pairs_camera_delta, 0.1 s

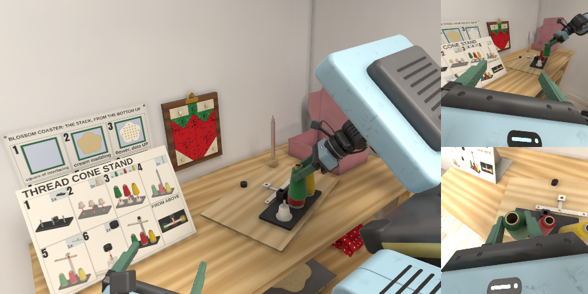R 229 78 890, -69 56 46, 25 -40 88, 42. L -90 191 499, 17 -34 92, 96 25 -8, 110. Base. Camera 633, -8 -91 -40

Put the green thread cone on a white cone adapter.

R: position x=-7 y=-1 z=+3 grip=-10 | L: position x=+0 y=+0 z=+0 | base forward=+0 left=+0 turn_left=+0.0
